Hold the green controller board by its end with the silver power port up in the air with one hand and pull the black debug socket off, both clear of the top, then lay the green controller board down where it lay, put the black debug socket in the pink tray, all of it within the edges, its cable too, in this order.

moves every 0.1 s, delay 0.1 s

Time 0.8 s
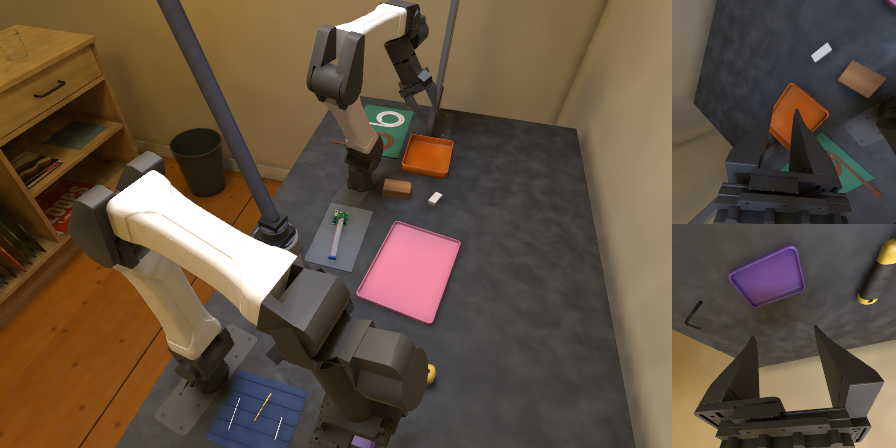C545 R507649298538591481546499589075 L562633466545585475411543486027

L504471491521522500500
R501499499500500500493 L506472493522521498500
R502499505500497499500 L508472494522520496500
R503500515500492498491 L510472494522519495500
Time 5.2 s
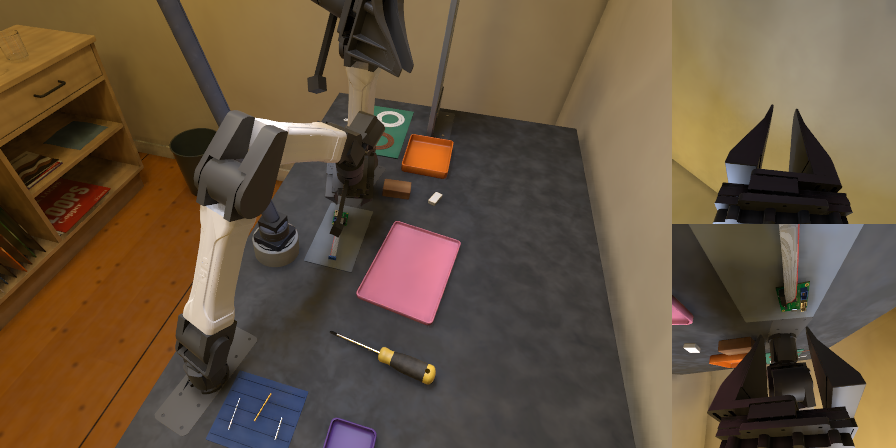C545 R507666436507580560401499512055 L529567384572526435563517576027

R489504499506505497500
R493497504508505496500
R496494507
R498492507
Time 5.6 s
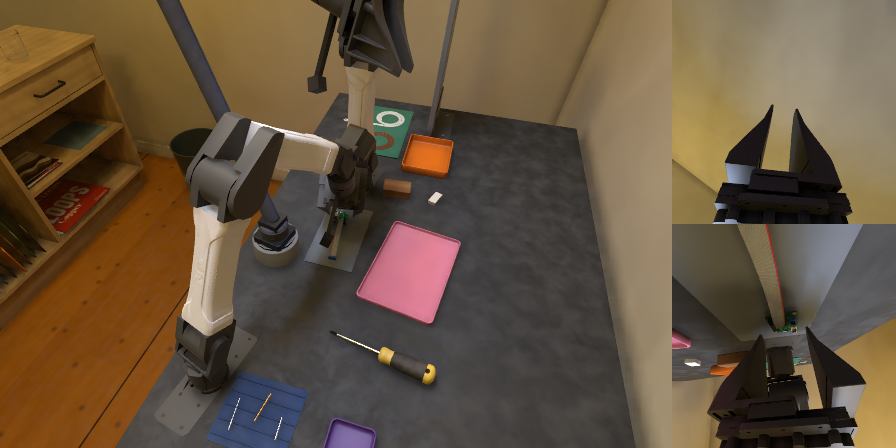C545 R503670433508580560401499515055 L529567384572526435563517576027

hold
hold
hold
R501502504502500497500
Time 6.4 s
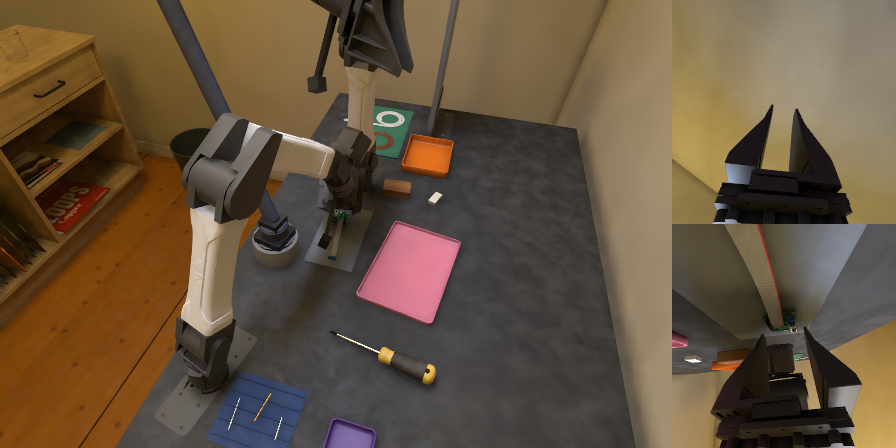C545 R503671435511577563401501517046 L529567384572526435563517576027

R498531494493497500500
R495532489491498501500
R493531486490499502500
R493532485490499502491
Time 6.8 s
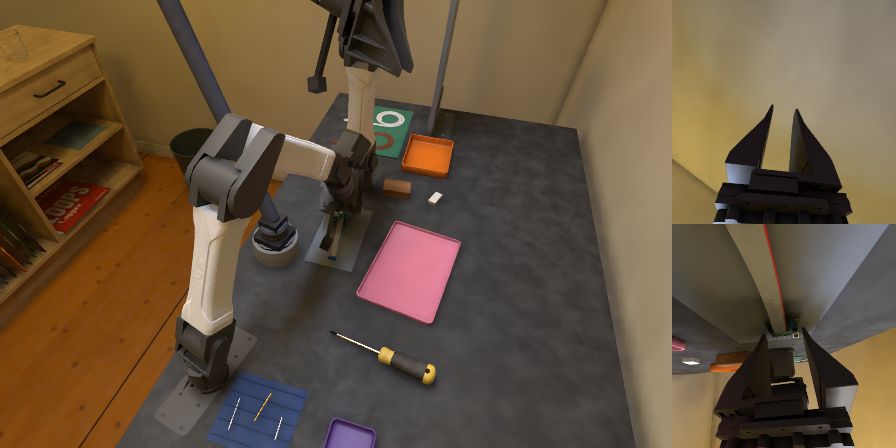C545 R503673435511578562401502515046 L529567384572526435563517576027

hold
hold
hold
R496531485490500501463
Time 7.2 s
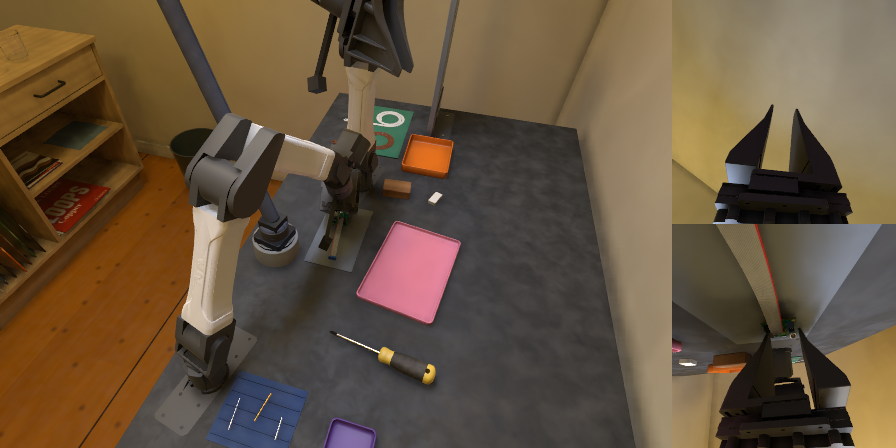C545 R502673435510578562401501514037 L529567384572526435563517576027

hold
R497531485490500501500
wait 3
R501509490496503500500
R506489495501506499500
R514478493502511499500
R522472491502517500500
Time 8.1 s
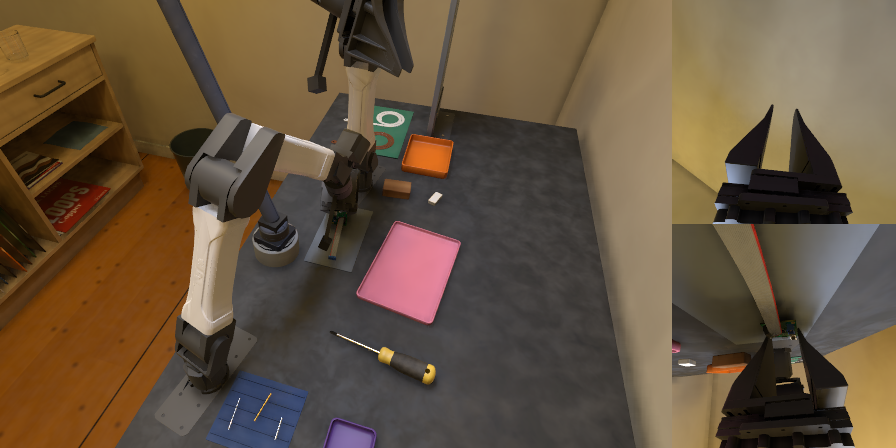C545 R503673435510578562401501515034 L529567384572526435563517576027

R530474488501523501500
R538478487500528502500
R541483487500532502500
R539488487499534502500
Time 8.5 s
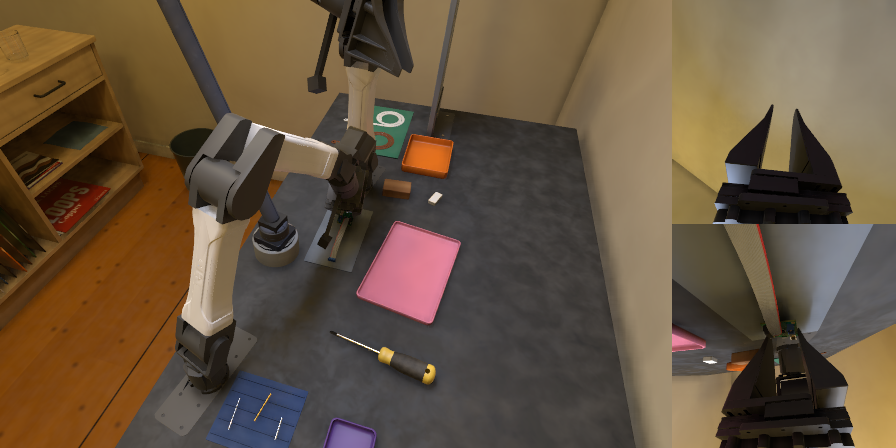C545 R508670433518578560404499529034 L529567384572526435563517576027

R534493486499536503500
R530496485498536503500
R528498485499537503500
R527500485499537503500
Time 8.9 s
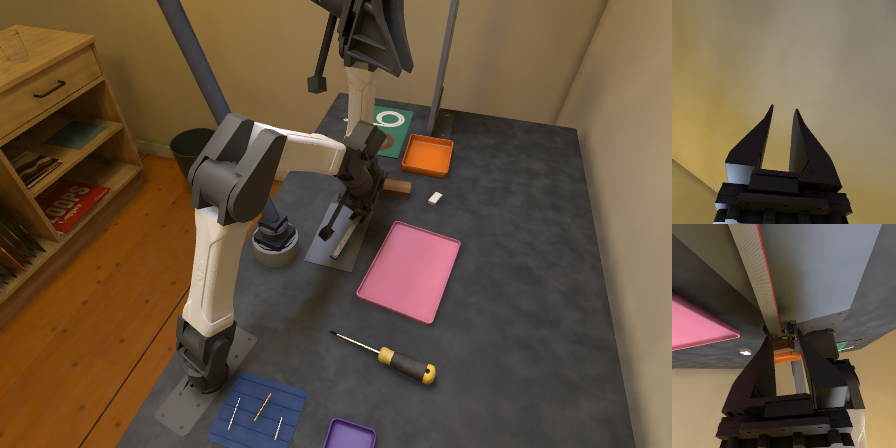C545 R516667430532578554415498553034 L529567384572526435563517576027

R525502484499538503500
R523504484499538503500
R519504485499537503500
R514504487499537503500
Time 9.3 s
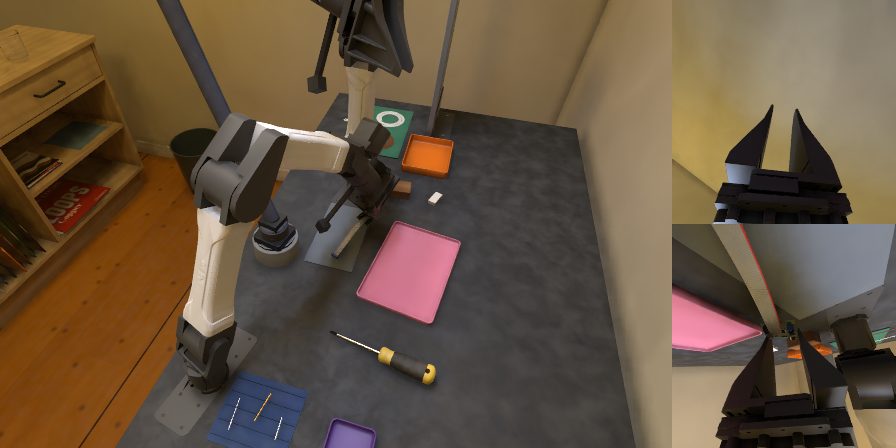C545 R522666427544578543433497574034 L529567384572526435563517576027

R509503488499536502500
R505503489499536502500
R502504488499536502500
R499504487499536502500
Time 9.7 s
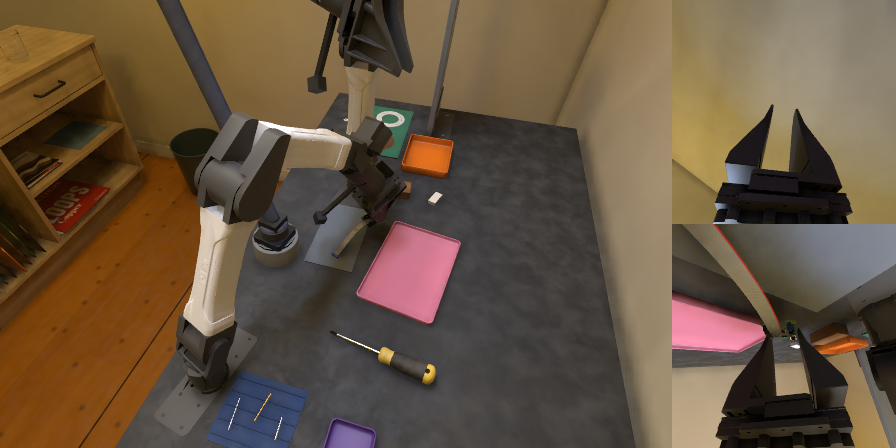C545 R524666425553579530456495590034 L529567384572526435563517576027

R497505487499536502500
R495505485499536502500
R493504483499537501500
R491504482499537501500
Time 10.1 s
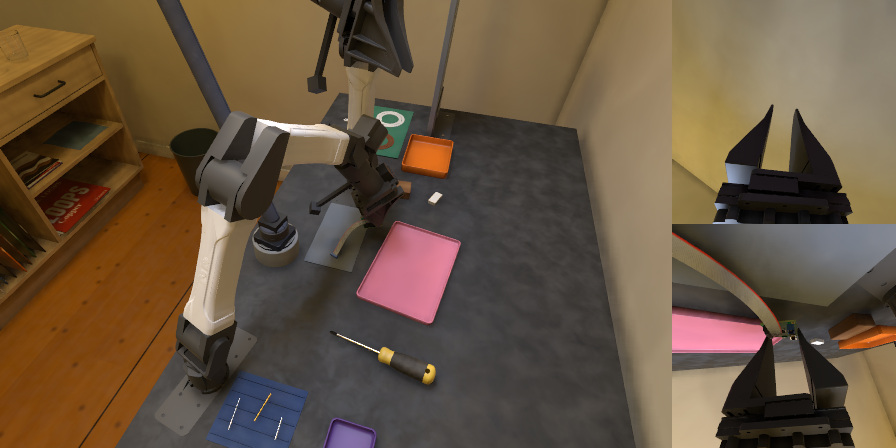C545 R524666422558580516482494598034 L529567384572526435563517576027

R487505482498537501500
R485506482498537501500
R482508482498537501500
R479510481498537501500
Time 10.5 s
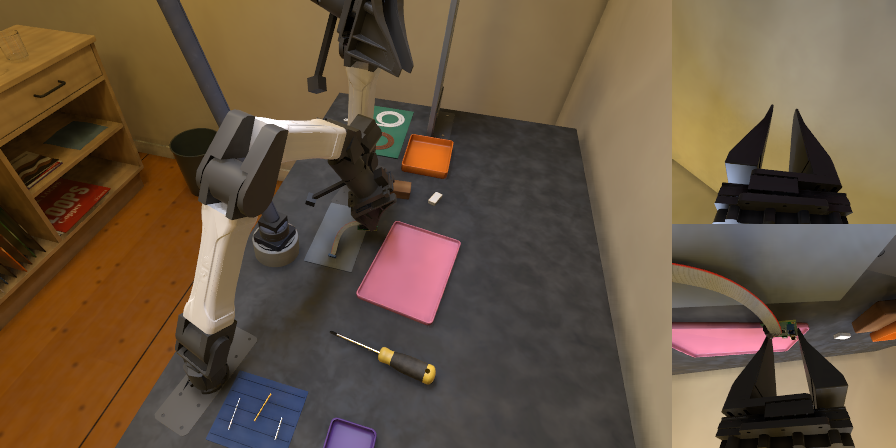C545 R521666419559581500510493599034 L529567384572526435563517576027

R476512480498537501500
R473515480498537501500
R468521477498538502500
R465528475498537503500
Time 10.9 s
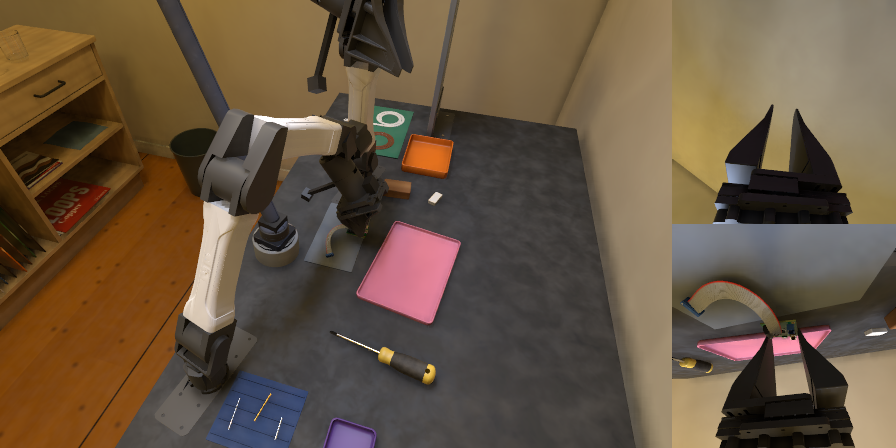C545 R515668415554582484537494593034 L529567384572526435563517576027

R469529478498530503500
R475529483497523503500
R482529489498515503500
R488528498500509503500
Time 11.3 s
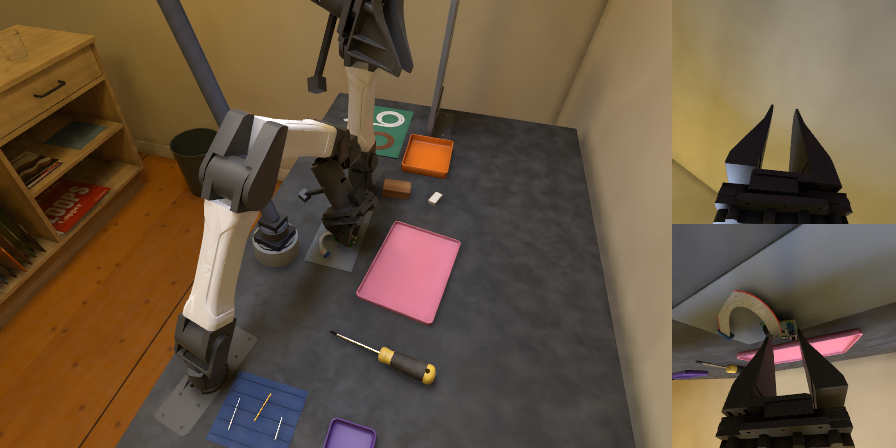C545 R508673411547583471558495581034 L529567384572526435563517576027

R492523502
hold
R493522502
hold
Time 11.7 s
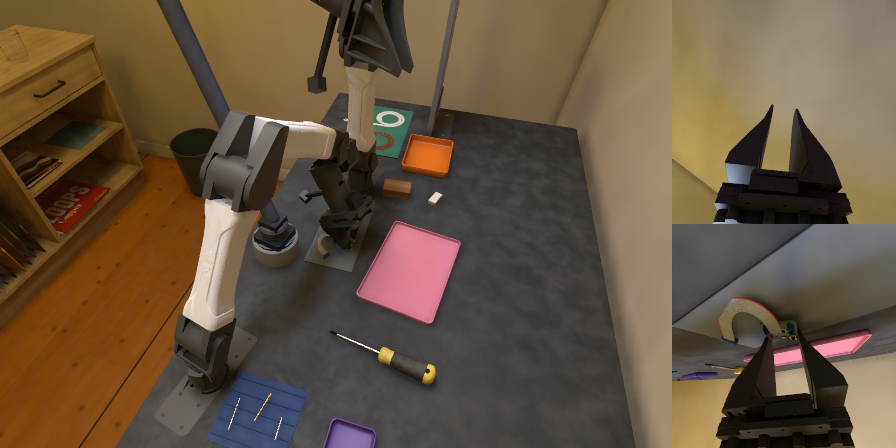C545 R507674411546583470562494579034 L529567384572526435563517576027

R493522502
hold
hold
hold
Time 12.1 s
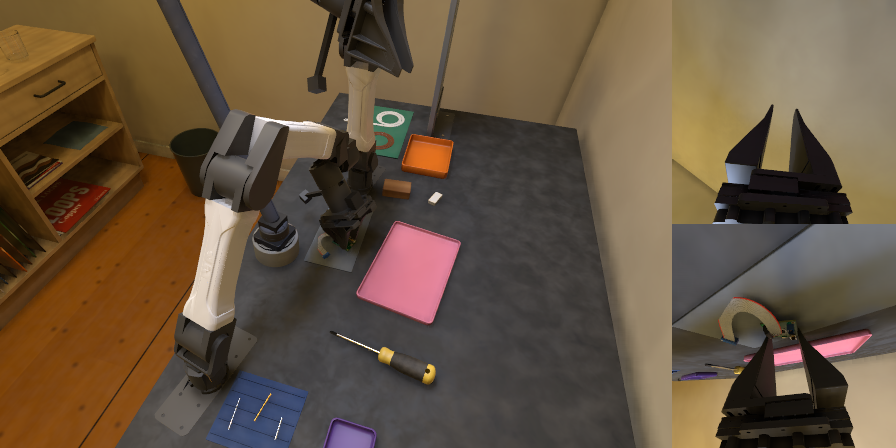C545 R507674411546583470562494579034 L529567384572526435563517576027

R498510502501501501518
R502500501501500500500
R503497501501500499500
R499497496
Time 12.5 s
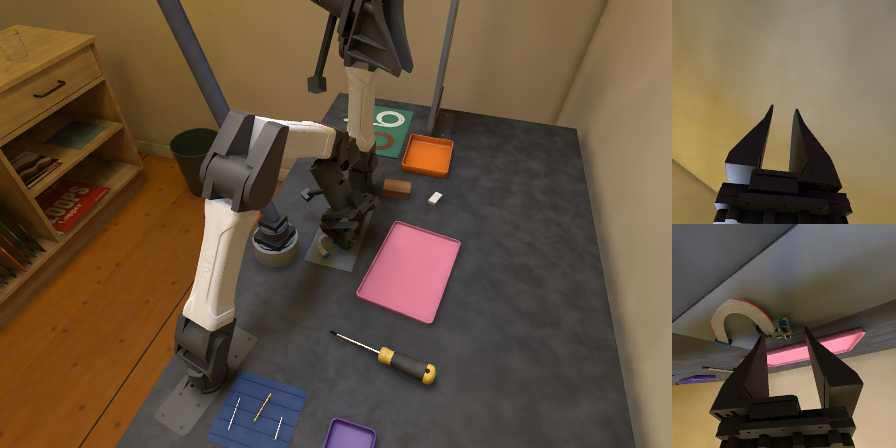C545 R509674412548583471562491578052 L529567384572526435563517576027

R498489496500499503500
R497480496501499504500
R496473497504498507500
R495468499507498510500
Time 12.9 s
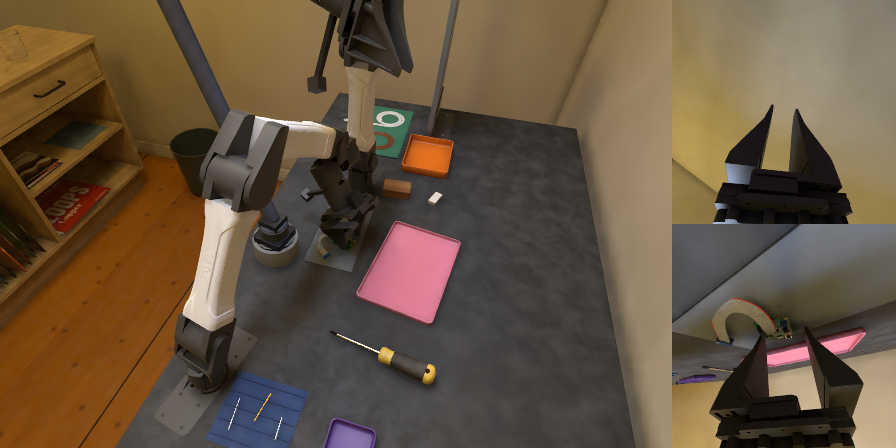C545 R508674411547583471562493578052 L529567384572526435563517576027

R499466505514498512500
R502469509520498515500
R500480507522497519500
R496491503522496523500
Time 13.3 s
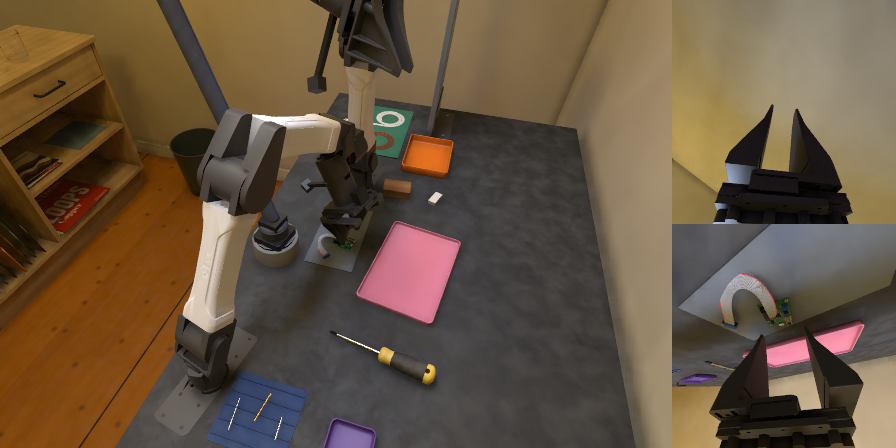C545 R509668411540589477563492578052 L529567384572526435563517576027

R494502502522495527500
R492509503521495529500
R493507506522494528500
R496500510524494527500
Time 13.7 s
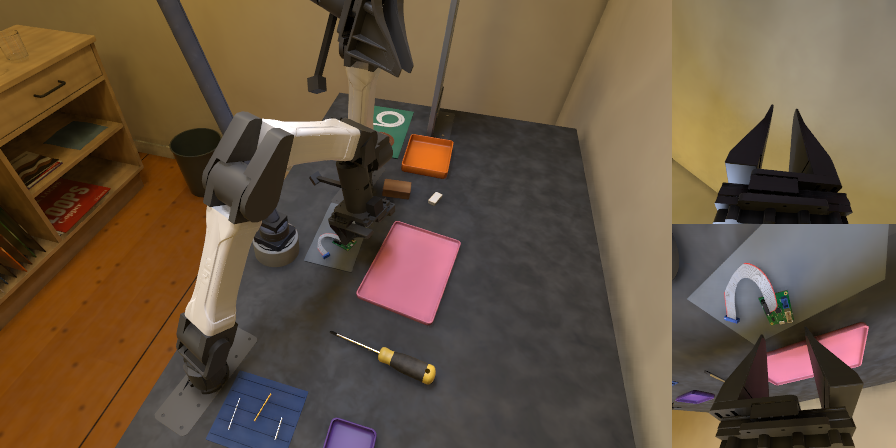C545 R509668410521597492564493576052 L529567384572526435563517576027

R494500508523494528500
R490501505521494529500
R491502504521494529500
R490502503520495529500
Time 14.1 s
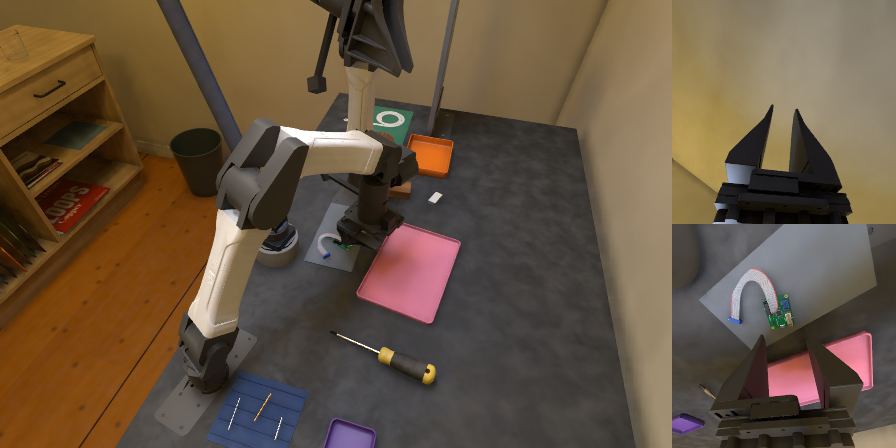C545 R510668410500600509564493576052 L529567384572526435563517576027

R490502504519495525500
R491502505516496521500
hold
hold
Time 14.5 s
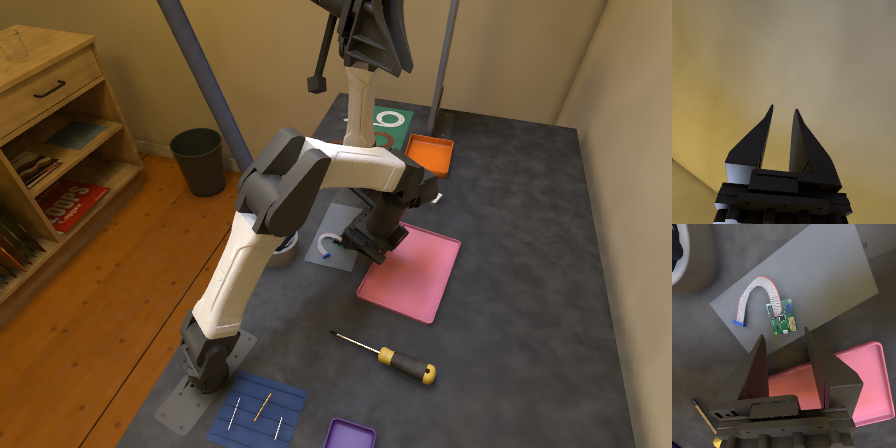C545 R508670409479595522564496577052 L529567384572526435563517576027

hold
hold
R505504502501498498500
R511510500498497494500
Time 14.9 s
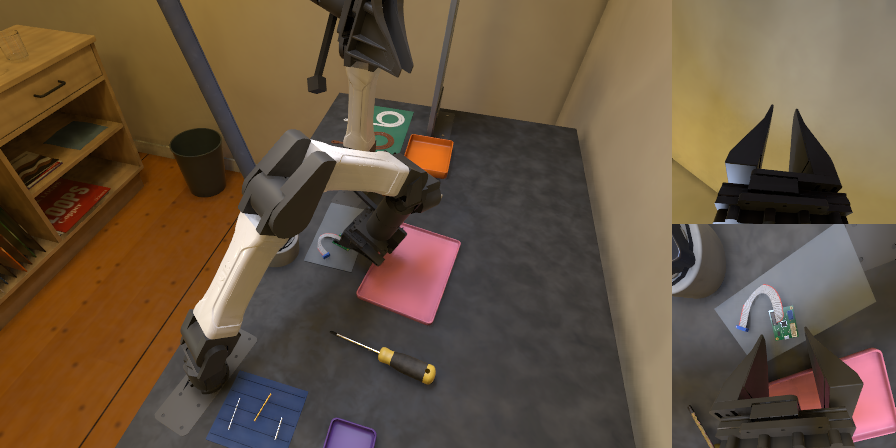C545 R507669410475593526563495578052 L529567384572526435563517576027

R513515503498496492500
R513519507498495491500
R511520508498495493500
R508521507498496495494
